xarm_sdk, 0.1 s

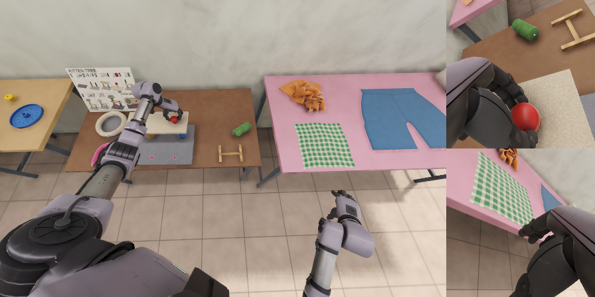R 469 -391 918, 16 -19 -97, 99 4 15, 96, tips 15 -12 123, 26 105 124, 5 106 125, -16 106 122, -40 102 103. L 518 514 908, -17 7 -98, -73 66 18, 34, tips 16 -23 124, 23 -72 125, 5 -72 125, -12 -43 56, -28 -40 51. Base. Head 28 67. Camera 212 27 1629, 35 19 -92, 47 -88 0
right.set_servo_cartesian([469.2, -390.5, 917.5, 171.1, 11.4, 90.5])
right.set_gripper_position(850)
right.move_thumb(15.0, -12.1, 123.0)
right.move_index(25.9, 105.5, 124.4)
right.move_middle(5.0, 106.4, 125.3)
right.move_ring(-16.1, 106.2, 121.7)
right.move_little(-39.7, 102.1, 103.2)
left.set_servo_cartesian([517.9, 514.2, 907.9, 169.9, -3.8, -131.4])
left.set_gripper_position(305)
left.move_thumb(15.6, -22.9, 124.0)
left.move_index(22.8, -72.2, 125.2)
left.move_middle(5.0, -72.4, 124.9)
left.move_ring(-11.7, -42.5, 56.1)
left.move_little(-27.6, -39.6, 51.1)
base.move(0.0, 0.0, 0.0)
head.move(28.1, 66.6)

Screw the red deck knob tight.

right.set_servo_cartesian([469.5, -390.2, 917.6, 171.1, 11.3, 90.5])
right.move_thumb(15.0, -12.0, 123.1)
right.move_index(25.9, 105.4, 124.4)
right.move_middle(5.0, 106.3, 125.3)
right.move_ring(-16.1, 106.2, 121.8)
right.move_little(-39.7, 102.0, 103.2)
left.set_servo_cartesian([517.5, 514.4, 908.9, 169.8, -4.0, -150.3])
left.set_gripper_position(176)
left.move_thumb(16.3, -41.0, 119.6)
left.move_index(21.8, -62.2, 123.1)
left.move_middle(5.0, -63.0, 122.1)
left.move_ring(-11.5, -41.7, 56.7)
left.move_little(-27.4, -39.7, 51.1)
